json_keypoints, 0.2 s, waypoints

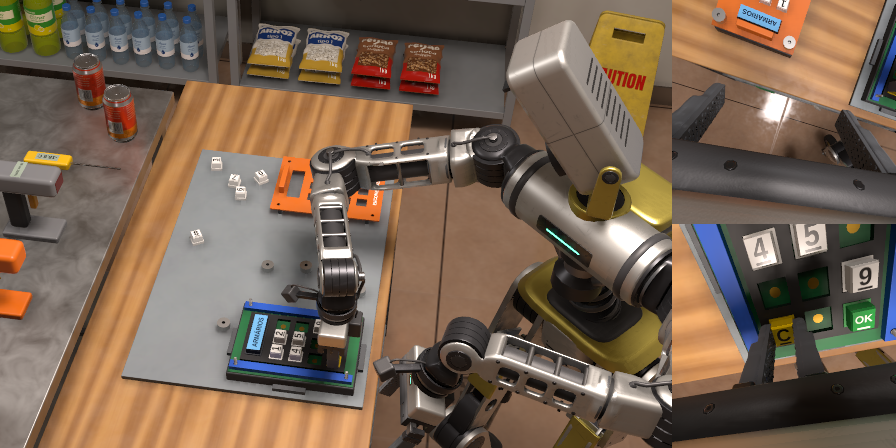R 440 -186 57, 0 0 -100, -72 -70 0, 19. L 540 65 234, 33 -27 -90, -64 -77 0, 110. Base. Camera 1146 654 1472, -45 -55 -70, -79 61 3
{"right": {"points": [440.0, -186.4, 176.7, 454.2, -172.8, 56.7, 426.3, -200.1, 56.7]}, "left": {"points": [499.7, 97.4, 342.4, 498.2, 14.4, 234.2, 581.0, 114.7, 234.1]}, "base": [0.0, 0.0, 0.000]}

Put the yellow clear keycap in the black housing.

{"right": {"points": [440.0, -186.7, 175.9, 456.8, -170.3, 55.9, 423.6, -202.7, 55.9]}, "left": {"points": [499.6, 97.3, 342.7, 498.1, 14.2, 234.4, 580.9, 114.5, 234.3]}, "base": [0.1, -0.1, 0.000]}
